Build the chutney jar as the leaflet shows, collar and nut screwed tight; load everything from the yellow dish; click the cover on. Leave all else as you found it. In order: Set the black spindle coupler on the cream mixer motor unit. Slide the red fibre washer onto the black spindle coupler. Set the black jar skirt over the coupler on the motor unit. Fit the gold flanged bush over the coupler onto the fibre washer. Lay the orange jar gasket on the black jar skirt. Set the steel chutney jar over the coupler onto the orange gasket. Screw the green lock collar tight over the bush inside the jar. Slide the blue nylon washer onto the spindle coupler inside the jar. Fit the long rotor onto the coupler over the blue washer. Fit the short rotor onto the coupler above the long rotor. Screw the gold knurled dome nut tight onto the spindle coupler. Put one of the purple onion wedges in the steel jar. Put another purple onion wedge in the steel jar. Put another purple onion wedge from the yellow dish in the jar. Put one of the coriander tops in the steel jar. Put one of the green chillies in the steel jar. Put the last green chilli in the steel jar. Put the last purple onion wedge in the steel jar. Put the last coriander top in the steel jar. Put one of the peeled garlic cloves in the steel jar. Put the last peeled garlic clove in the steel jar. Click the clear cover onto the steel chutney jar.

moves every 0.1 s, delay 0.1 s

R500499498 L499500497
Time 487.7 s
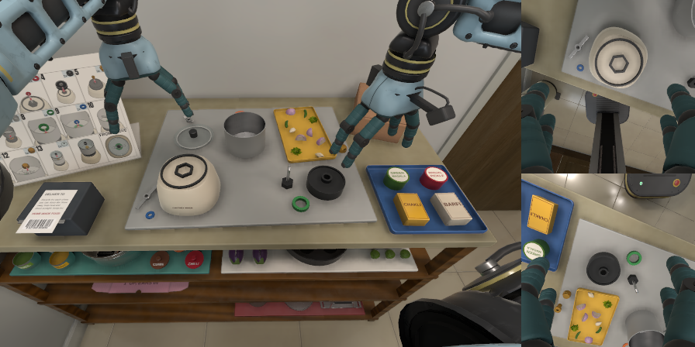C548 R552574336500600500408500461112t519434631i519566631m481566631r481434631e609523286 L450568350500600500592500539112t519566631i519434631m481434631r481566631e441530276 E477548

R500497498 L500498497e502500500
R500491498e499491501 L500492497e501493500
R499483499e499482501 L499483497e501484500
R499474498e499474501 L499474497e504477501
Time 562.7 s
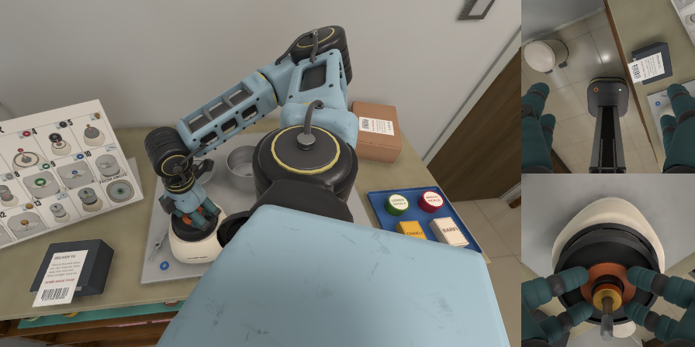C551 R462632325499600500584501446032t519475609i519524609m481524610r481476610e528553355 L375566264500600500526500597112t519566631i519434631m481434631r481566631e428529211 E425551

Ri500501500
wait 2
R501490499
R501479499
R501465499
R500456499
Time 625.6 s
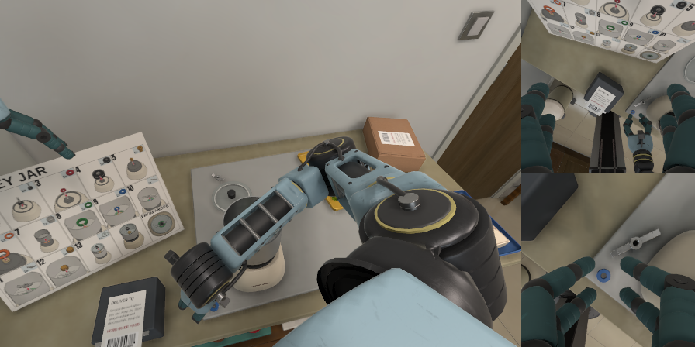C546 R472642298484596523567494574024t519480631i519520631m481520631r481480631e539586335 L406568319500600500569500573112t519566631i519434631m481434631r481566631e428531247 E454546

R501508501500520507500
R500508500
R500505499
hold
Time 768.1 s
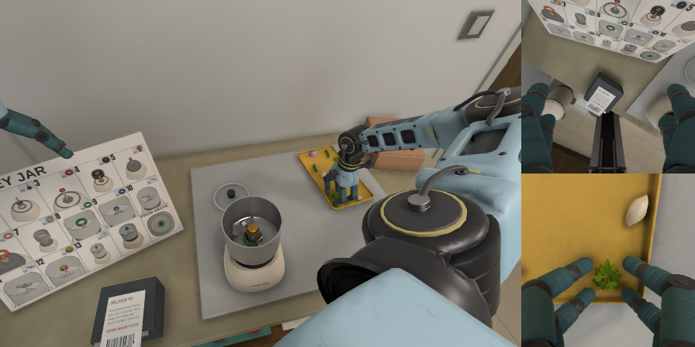C546 R562655374500600500534500406028t518478631i519522631m481522631r481478631e589551321 L406568319500600500569500573112t519566631i519434631m481434631r481566631e428531247 E454546

hold
Rt500504500i500495500m500495500r500505500
Rt500504500i500494500m500495500r500505500
Rt500504500i500495500m500495500r500505500
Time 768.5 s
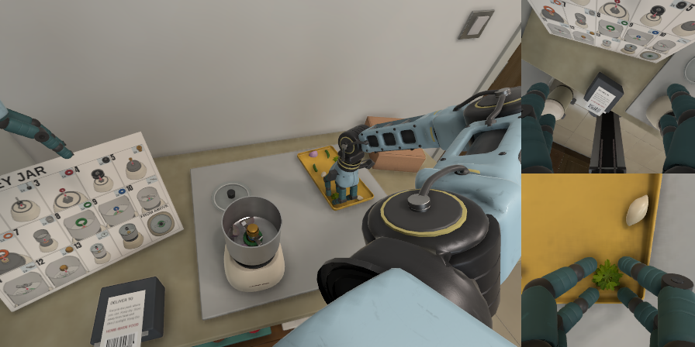C546 R562655374500600500534500406017t518483631i519516631m481516631r481483631e589551321 L406568319500600500569500573112t519566631i519434631m481434631r481566631e428531247 E454546

Rt500504500i500494500m500495500r500505500
Rt500504500i500494500m500495500r500505500
Rt500504500i500494500m500495500r500505500
Rt500504500i500494500m500495500r500505500
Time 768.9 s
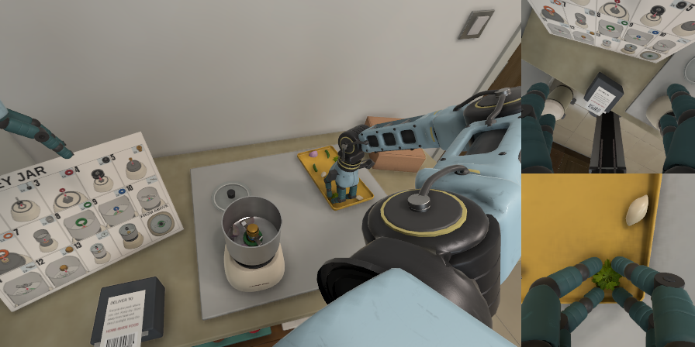C546 R562655374500600500534500406005t518488631i519509631m481511631r481489631e589551321 L406568319500600500569500573112t519566631i519434631m481434631r481566631e428531247 E454546

Rt500504500i500495500m500495500r500505500
Rt500504500m500495500r500505500
Rt500504501
Rt500505500
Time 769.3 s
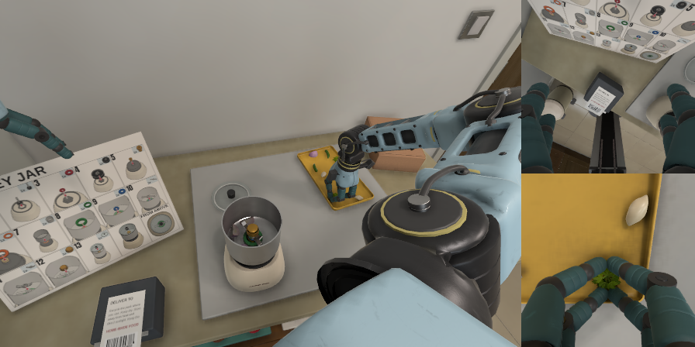C546 R562655374500600500534500406000t518492631i519506632m481507632r481493632e589551321 L406568319500600500569500573112t519566631i519434631m481434631r481566631e428531247 E454546

Rt500504498i500493497m500493497r500507497
Rt500505497i500491496m500490496r500510496
hold
R500498499
R500495499t500503499i500493497m500493497r500507497
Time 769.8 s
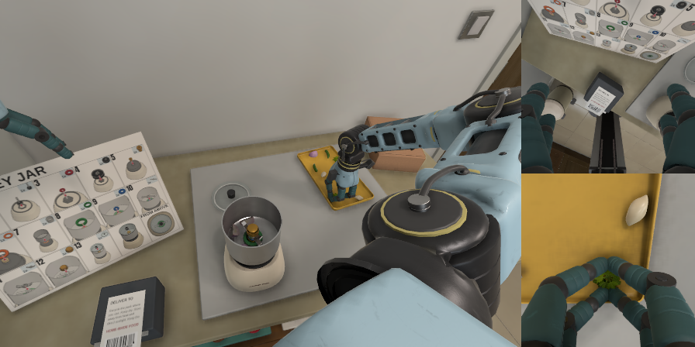C546 R562655374500600500534500406000t518493631i519506632m481506632r481494632e589551321 L406568319500600500569500573112t519566631i519434631m481434631r481566631e428531247 E454546

R500490499
R500486498
R501481496
R503478491e512496487
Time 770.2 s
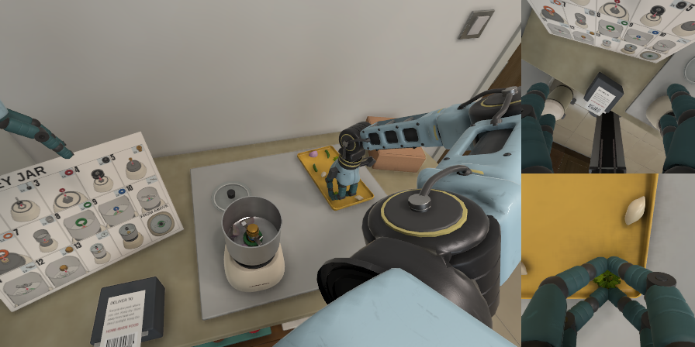C546 R562651374500600500534500406000t518493631i519506632m481506632r481494632e590550320 L406568319500600500569500573112t519566631i519434631m481434631r481566631e428531247 E454546

R504478487e513493483
R505481485r500508497
R504486486
R503491491
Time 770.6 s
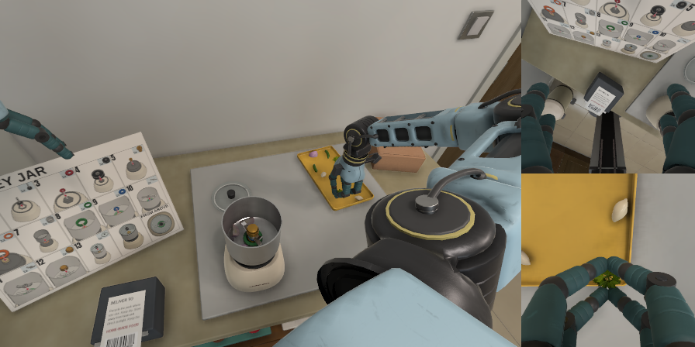C546 R563645371500600500534500406000t518493631i519505632m481506632r481494632e594547315 L406568319500600500569500573112t519566631i519434631m481434631r481566631e427531247 E454546

Rt500504499m500492497
hold
Rt500504498
Ri500492497
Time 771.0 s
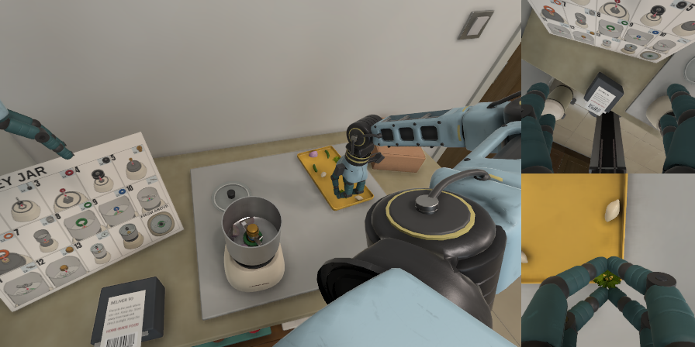C546 R563645370500600500534500406000t518493631i519506632m481506632r481494632e595547314 L406568319500600500569500573112t519566631i519434631m481434631r481566631e427531247 E454546

Rt500504498m500492496r500509496
R498495497
R494488494500498500500
R484478488500496500500i500492496
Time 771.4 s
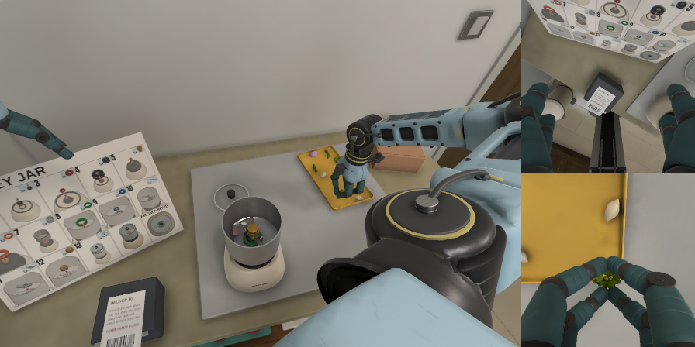C546 R563643369500600500534500406000t518493631i519505632m481506632r481494632e595547313 L406568319500600500569500573112t519566631i519434631m481434631r481566631e427531247 E454546

R472469479500493500500t500505498
R459461471500490500500m500491496
R450455464500488500500
R444452460500487500500e503497494
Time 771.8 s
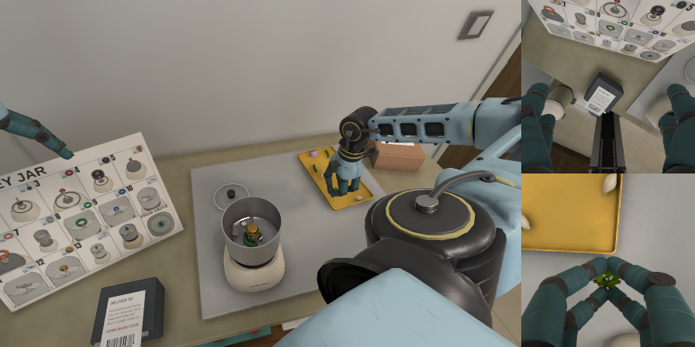C546 R552633362500600500543500410000t518493631i519505632m481506632r481494632e597544310 L406568319500600500569500573112t519566631i519434631m481434631r481566631e427531247 E454546

R441450458500486500500e501502499
R440450458500485500500
R440450458499485500500
R440450457499485500500
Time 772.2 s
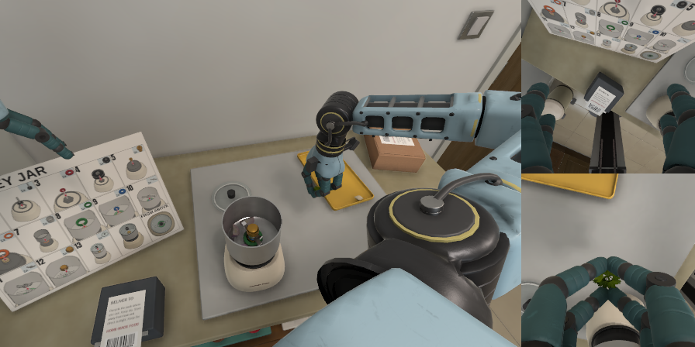C546 R533617350500600501556501417000t518493631i519505632m481506632r481494632e597544310 L406568319500600500569500573112t519566631i519434631m481434631r481566631e428531247 E454546

R440450457499485501500
R439455456499485501500
R437464454499485500500
R442481457499486500500
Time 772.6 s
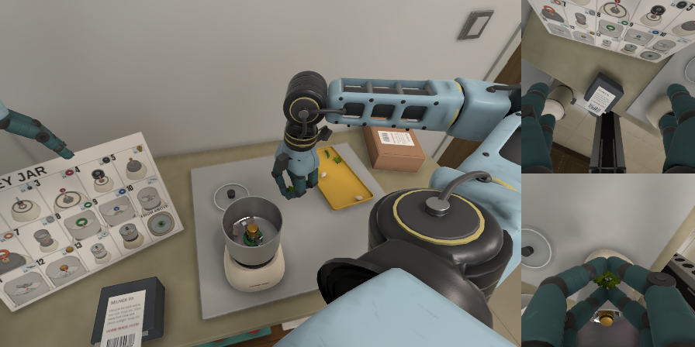C546 R515603337500600501568500427000t518493631i519505632m481506632r481494632e589548321 L406568319500600500569500573112t519566631i519434631m481434631r481566631e428531247 E454546

R451502464499488500500
R466517474499492501500
R481524484499495501500
R492520491
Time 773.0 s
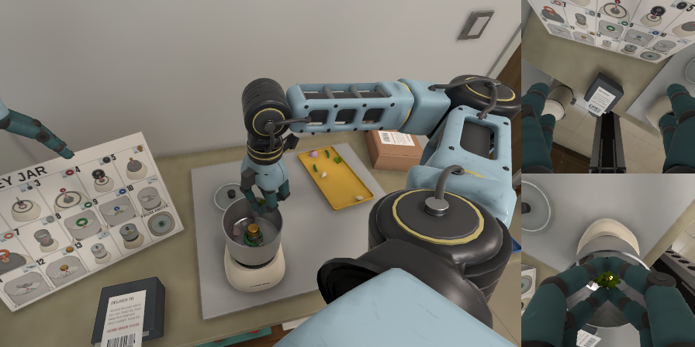C546 R502606328501600500576500435000t518493631i519505632m481506632r481494632e579553331 L406568319500600500569500573112t519566631i519434631m481434631r481566631e428531247 E454546

hold
R499505497
hold
hold
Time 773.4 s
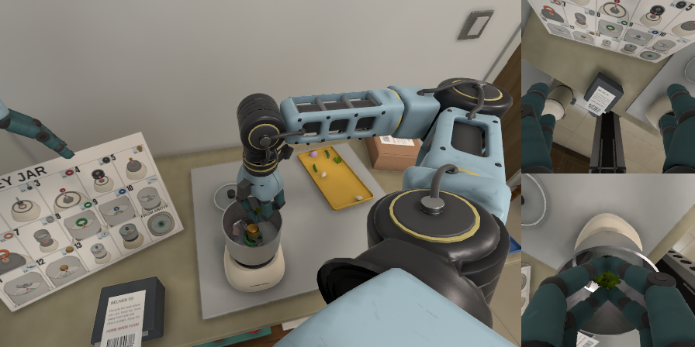C546 R501609327500600500576500435000t518493631i519505632m481506632r481494632e577553331 L406568319500600500569500573112t519566631i519434631m481434631r481566631e428531247 E454546

R500500499
hold
Rt500503499i500494497m500493497r500507497
Rt500497499i500502498m500502498r500499498
Rt500489500i500511499m500511499r500489499
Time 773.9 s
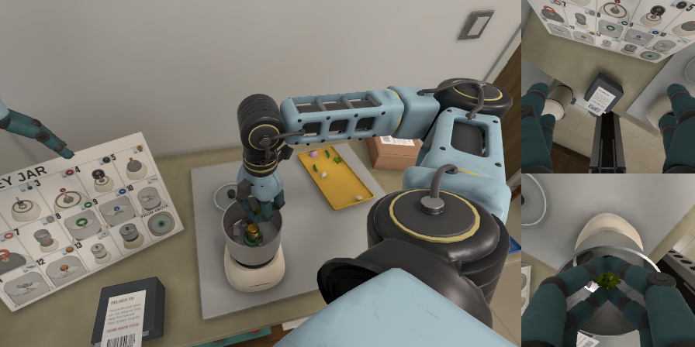C546 R501609327500600500576500435000t518493631i519505631m481506632r481494632e578553331 L406568319500600500569500573112t519566631i519434631m481434631r481566631e428531247 E454546

Rt500488500i500514500m500514499r500487499
Rm500511500
hold
Rt500498500r500497500
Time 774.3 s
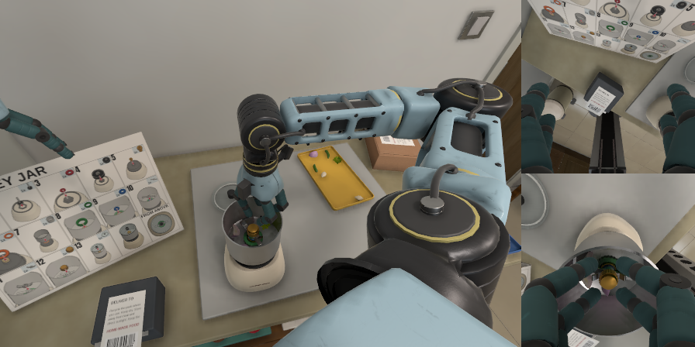C546 R501609327500600500576500435021t518481631i519518631m481518631r481482631e578553331 L406568319500600500569500573112t519566631i519434631m481434631r481566631e428531247 E454546

hold
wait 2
R500492498
R500484498
R500470498
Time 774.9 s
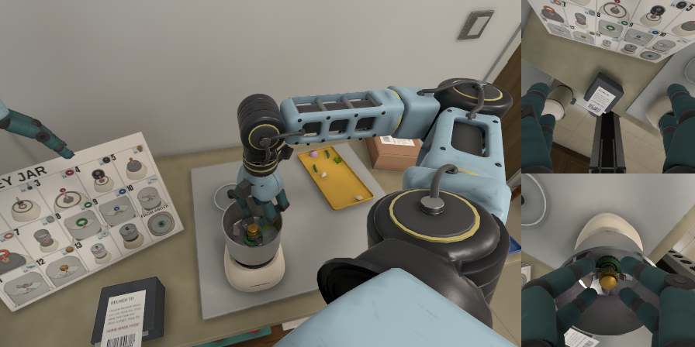C546 R501608327500600499576500435024t518480631i519520631m481520631r481480631e578553331 L406568319500600500569500573112t519566631i519434631m481434631r481566631e428531247 E454546

R500460499501500500500
R500455498
R500455498
R500463498
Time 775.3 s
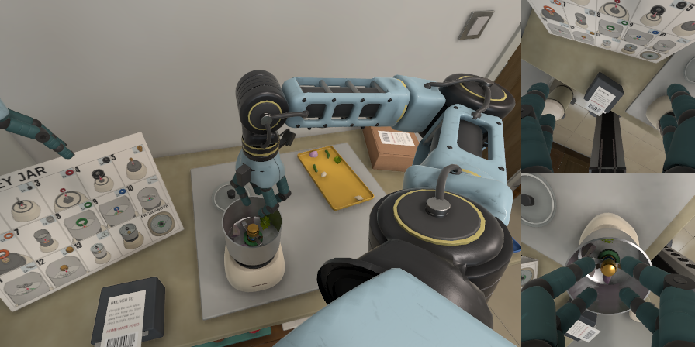C546 R501596327500600500576501435024t518480631i519520631m481520631r481480631e577552332 L406568319500600500569500573112t519566631i519434631m481434631r481566631e428531247 E454546

R500472498
hold
R500491498
hold
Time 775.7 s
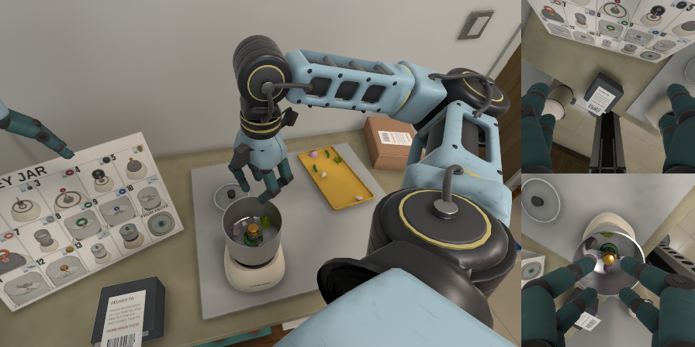C546 R501588327500600500576500435024t518480631i519520631m481520631r481480631e575551333 L406568319500600500569500573112t519566631i519434631m481434631r481566631e428531247 E454546

hold
hold
hold
B498497503
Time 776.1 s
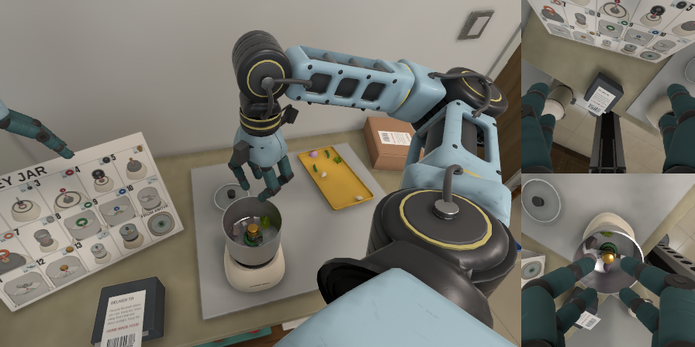C546 R501587327500600500576500435024t518480631i519520631m481520631r481480631e575551333 L406568319500600500569500573112t519566631i519434631m481434631r481566631e428531247 E454546

B490489510
R501500499 B481477521
B472466530
B466459536
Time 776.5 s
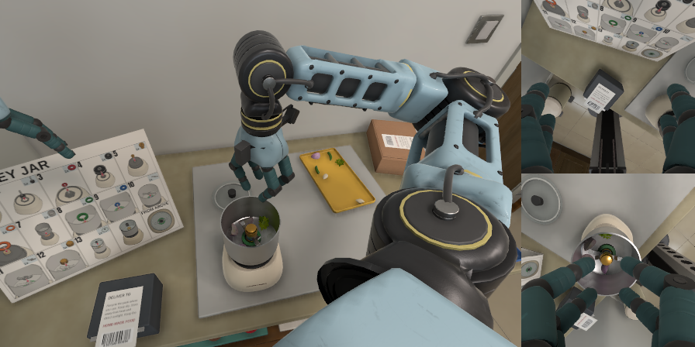C546 R503587327500600500576500435024t518480631i519520631m481520631r481480631e578551333 L407568319501600500569500572112t519566631i519434631m481434631r481566631e430530247 E454546

B464456539
B465457539
B469462534
B476471526
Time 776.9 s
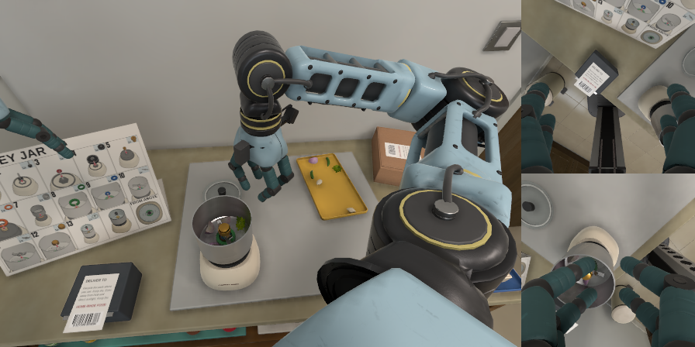C546 R501588328499600500576501435024t518480631i519520631m481520631r481480631e573551333 L406568319500600500569500573112t519566631i519434631m481434631r481566631e426531248 E454546

B485482517
hold
hold
hold
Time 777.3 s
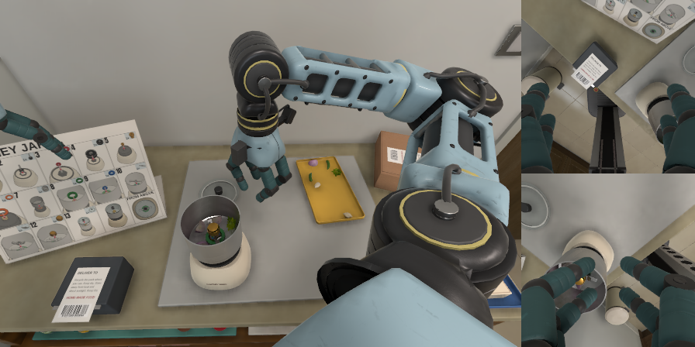C546 R500588327500600500576500436024t518480631i519520631m481520631r481480631e573551334 L405568319500600500569500573112t519566631i519434631m481434631r481566631e426531247 E454546

hold
hold
hold
hold
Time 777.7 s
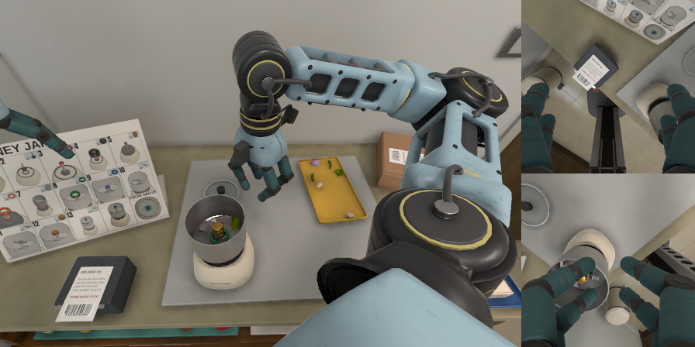C546 R502588327500600500576500435024t518480631i519520631m481520631r481480631e575551333 L406568319500600500569500573112t519566631i519434631m481434631r481566631e428531247 E454546

hold
hold
R499500498 L499501497
R501506498e500507500 L502506497e502508501
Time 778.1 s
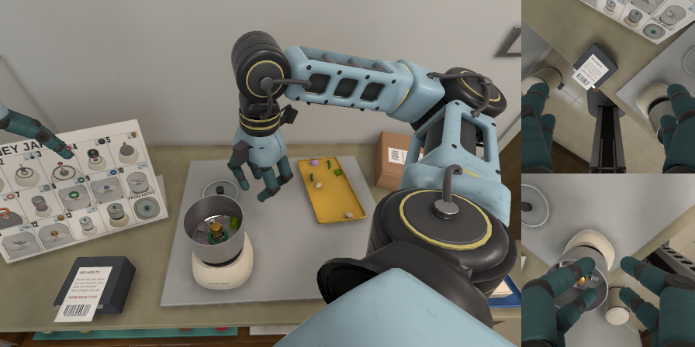C546 R501588327500600500576500435024t518480631i519520631m481520631r481480631e575551333 L406568319500600500569500573112t519566631i519434631m481434631r481566631e428531247 E454546

R502515498e500516500 L503514497e502516501
R501524499e500524500 L502524497e499524500
R500528499e499527500 L500529497e497527499
R499528499e499527500 L499529497e498528499
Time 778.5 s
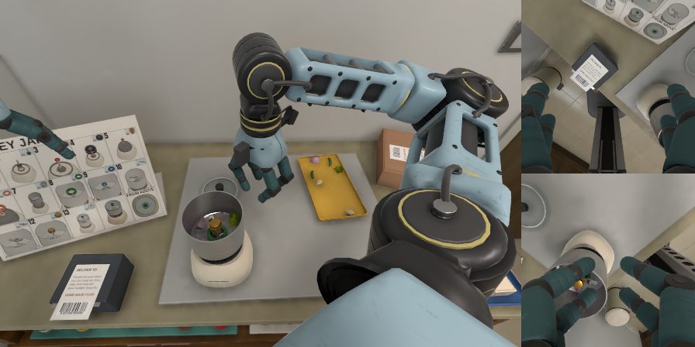C546 R501589327500600500576500435024t518480631i519520631m481520631r481480631e575551333 L406569319500600500569500572112t519566631i519434631m481434631r481566631e427531247 E454546

R499522498e499526501 L500524497e504527502
R500514498 L501514496e505519503
R501506498
hold
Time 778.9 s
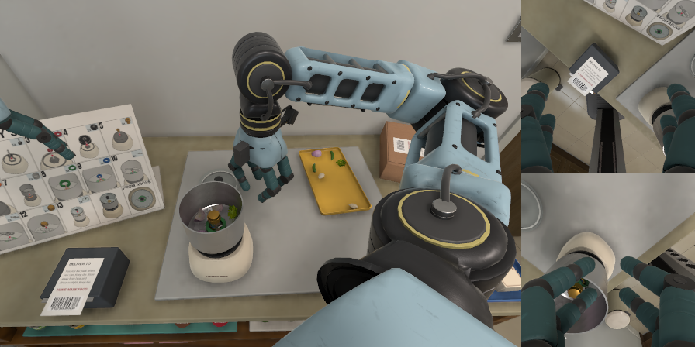C546 R501588327500600500576500435024t518480631i519520631m481520631r481480631e575551333 L406568319500600500569500573112t519566631i519434631m481434631r481566631e428530247 E454546

hold
hold
R500500500t500501500i500499500r500501500
R504499506500498500500t500502499i500495498m500497499r500504499
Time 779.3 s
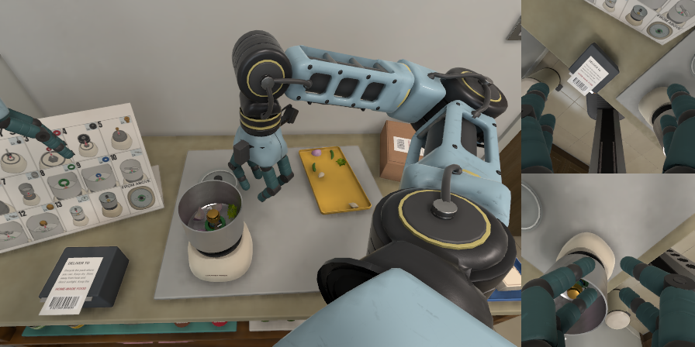C546 R501588327500600500576500435024t518480631i519520631m481520631r481480631e575551333 L406568319500600500569500573112t519566631i519434631m481434631r481566631e428530247 E454546

R510500514500496500500t500506498i500490497m500491497r500509497
R519509528500493500500t500501500i500501500m500500501r500500501
R527519540501489500500t500499501i500503501m500502501r500497501
R534529552501486500500
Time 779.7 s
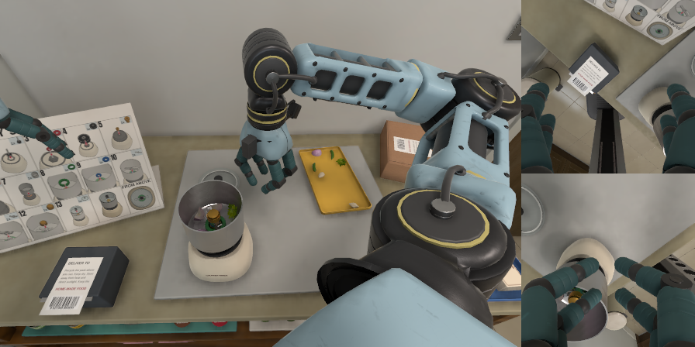C546 R506590335500600500580500441018t518482630i519517630m481517631r481483631e581550329 L406568319500600500569500573112t519566631i519434631m481434631r481566631e428530247 E454546

R539535559501484500500
R541538563502483499500
R543540565502483499500
R543540566502483499500
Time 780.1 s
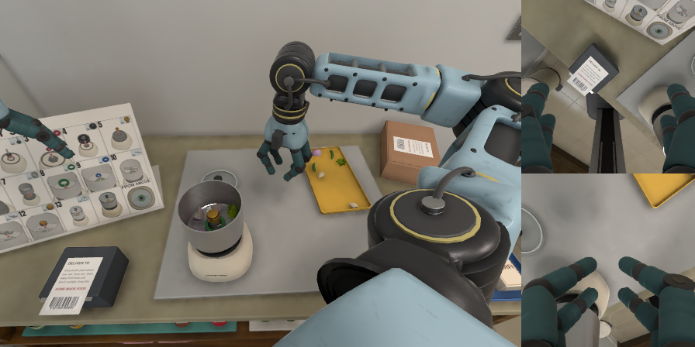C546 R517601354500600499590500456021t518481631i519518631m481518631r481481631e587548323 L406568319500600500569500573112t519566631i519434631m481434631r481566631e428530247 E454546

R544540566502483499500
R543540566502483500500
R543540565503482500500
R543540565503482500500
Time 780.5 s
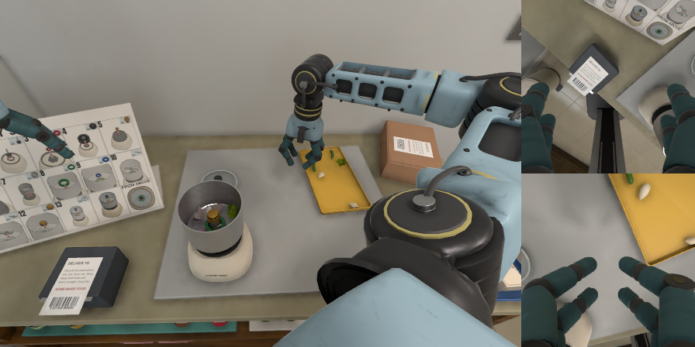C546 R530614375499600500596500473021t518481631i519518631m481518631r481481631e587548324 L406568319500600500569500573112t519566631i519434631m481434631r481566631e428530247 E454546

R542539563503483499500
R538537556502485499500
R531534547502487499500
R522530532502491499500
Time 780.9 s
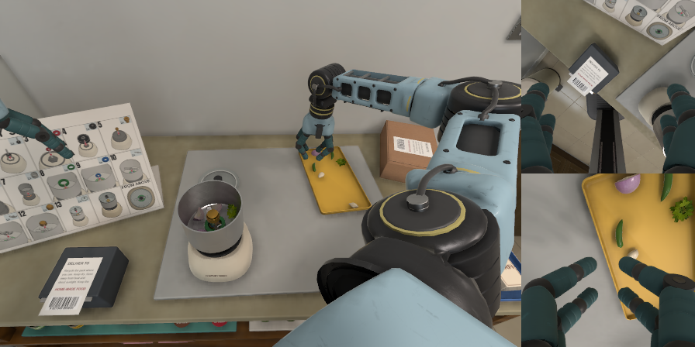C546 R542626394499600500599501489021t518481631i519518631m481519631r481481631e581553329 L406568319500600500569500573112t519566631i519434631m481434631r481566631e427530247 E454546

R513524519502494499500
R507516509
hold
hold
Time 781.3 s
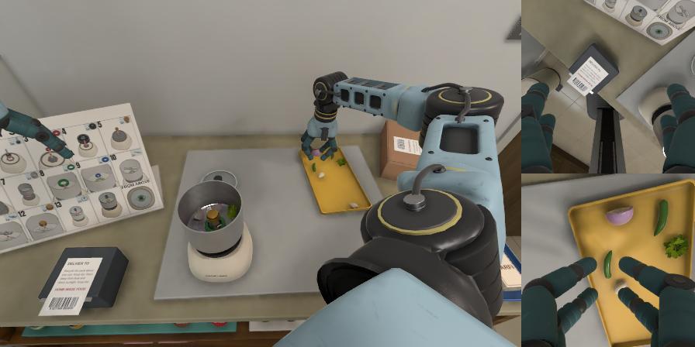C546 R546632399500600502600500494021t518481631i519518631m481519631r481481631e578556331 L406568319500600500569500573112t519566631i519434631m481434631r481566631e427530247 E454546

hold
hold
hold
R500507500500503500500
R501516501500505500500
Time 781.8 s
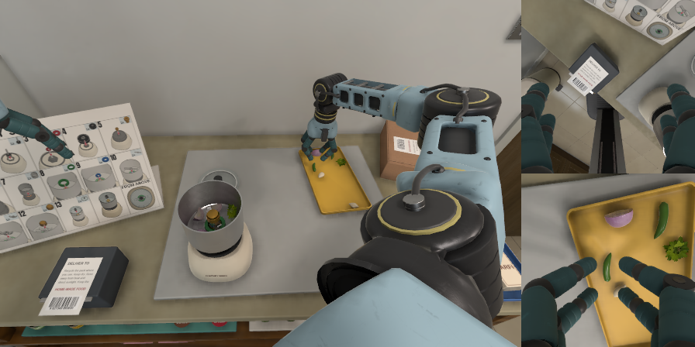C546 R546633399500600502600500494021t518481631i519518631m481519631r481481631e577557331 L406568319500600500569500573112t519566631i519434631m481434631r481566631e427530247 E454546

R501522502500506500500
R501523501
R500521500501503500500
R500518499
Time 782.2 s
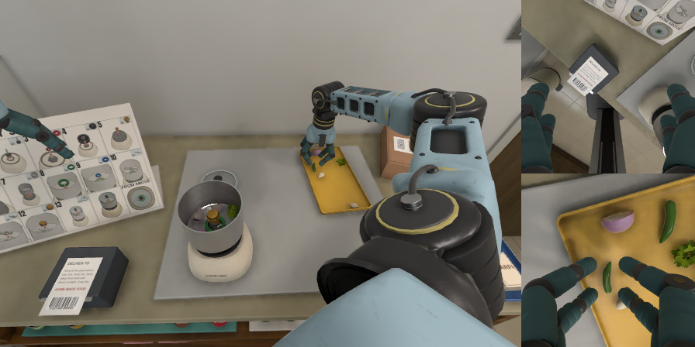C546 R546640400500600502599500489021t518481631i519518631m481519631r481481631e575559332 L406568319500600500569500573112t519566631i519434631m481434631r481566631e428530247 E454546

R500512498
hold
hold
hold
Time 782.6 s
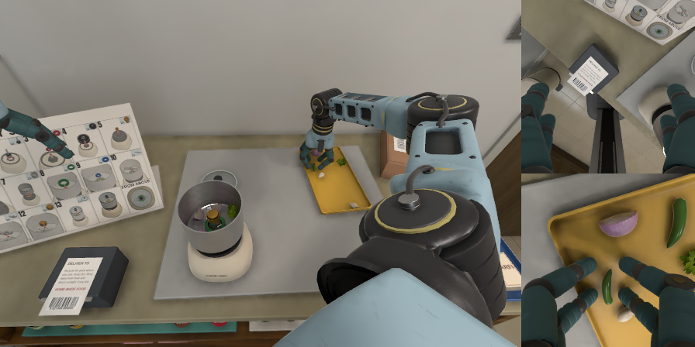C546 R546643400500600502599500488021t518481631i519518631m481519631r481481631e574560333 L406568319500600500569500573112t519566631i519434631m481434631r481566631e428530247 E454546

Rt500505500i500496500m500496500r500504500
hold
Rt500505500i500496500m500496500r500504500
R500500498500500500500t500505500i500496500m500496500r500504500
Rt500505500i500496500m500496500r500504500
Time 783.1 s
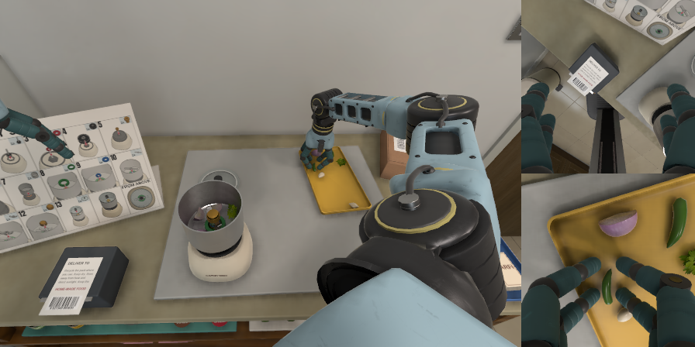C546 R546643400500600502599500488012t518487631i519514631m481515631r481484631e574560333 L406568319500600500569500573112t519566631i519434631m481434631r481566631e428530247 E454546

Rt500505500i500496500m500496500r500504500
Rt500505500i500496500m500496500r500504500
Rt500505500i500496500m500496500r500504500
Ri500496500m500501500r500499500
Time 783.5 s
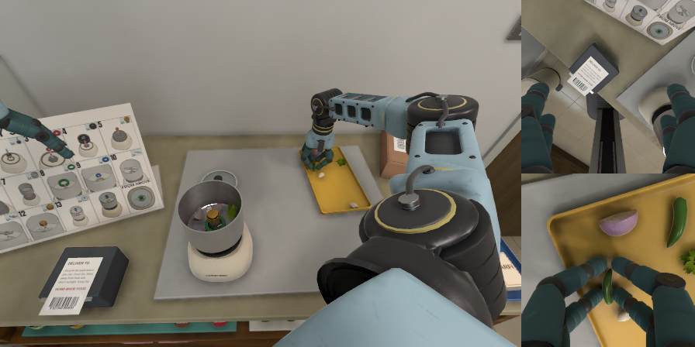C546 R546643400500600502599500488001t518493631i519510631m481511631r481488631e574560333 L406568319500600500569500573112t519566631i519434631m481434631r481566631e428530247 E454546

Ri500496500m500501500r500499500
Ri500499500m500498500r500501500
R500500499t500504498i500495497m500493498r500507498
R500499499t500505498i500494497
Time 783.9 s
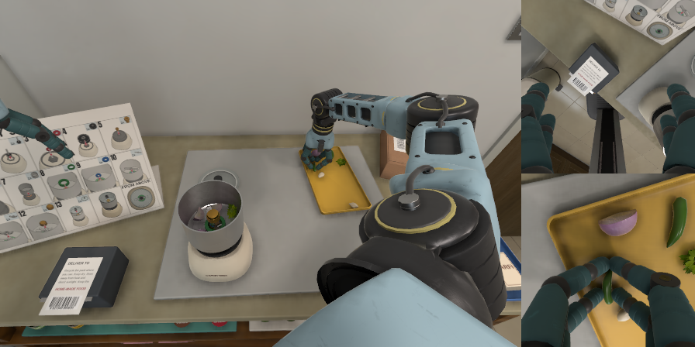C546 R546643400500600502599500488000t518495631i519508631m481511631r481488631e574560333 L406568319500600500569500573112t519566631i519434631m481434631r481566631e428530247 E454546

Rt500505498m500493497r500507497
R500498499
R500496499
R500492498r500506498
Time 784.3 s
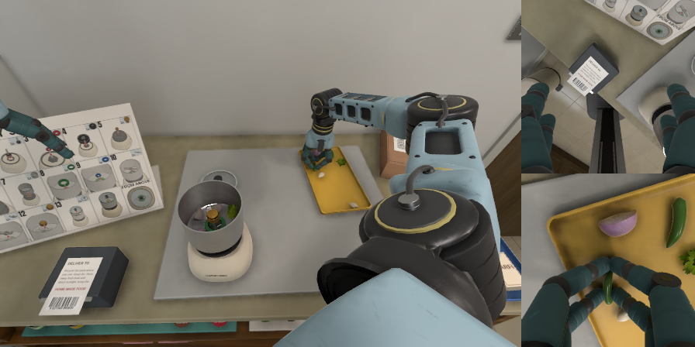C546 R546643400500600502599500488000t518496631i519508631m481510631r481489630e574560333 L406568319500600500569500573112t519566631i519434631m481434631r481566631e428530247 E454546

R500487498
R499482498t500503499i500496498m500495498r500504499
R494479499
R489478500
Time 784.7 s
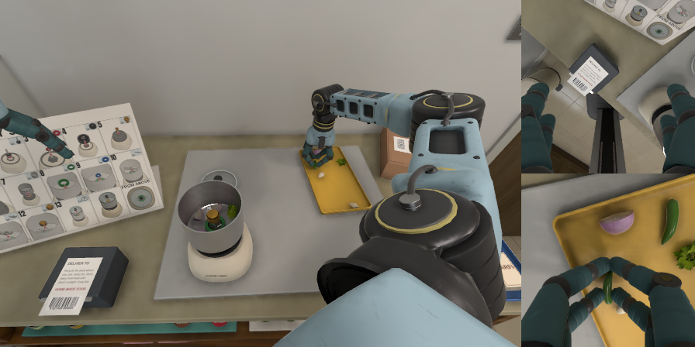C546 R545639400500600502599500488000t518496631i519508631m481510631r481489631e575559332 L406568319500600500569500573112t519566631i519434631m481434631r481566631e427530247 E454546

R487480500t500502498
R486484500
R490489500
hold
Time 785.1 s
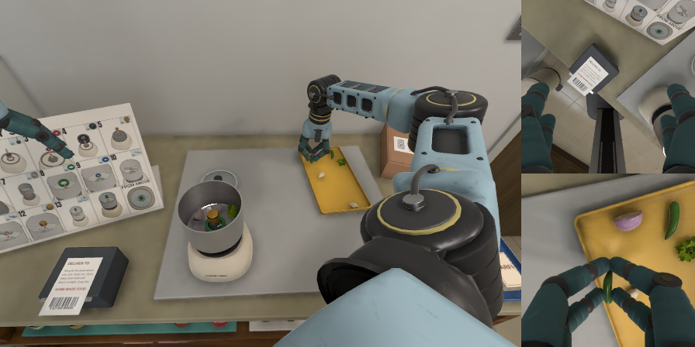C546 R542633401500600502599500488000t518495630i519508630m481510631r481489631e575558333 L406568319500600500569500573112t519566631i519434631m481434631r481566631e428530247 E454546

hold
hold
hold
R496492494t500502499
R492484488
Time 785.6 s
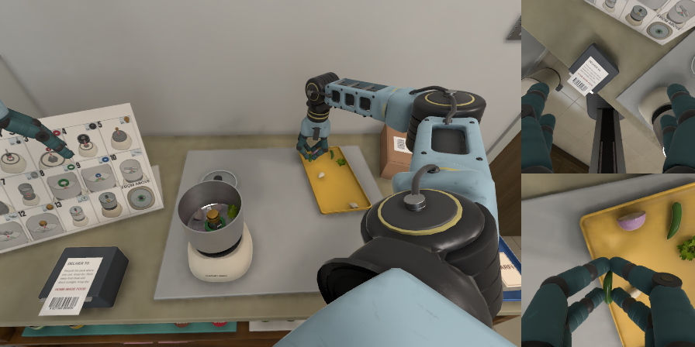C546 R541633401500600502599500488000t518495630i519508630m481510631r481489631e574558333 L406568319500600500569500573112t519566631i519434631m481434631r481566631e427530247 E454546

R484475477502500500500i500497498
R476468465
R469464456503500500500
R464463451503500500500i500497499
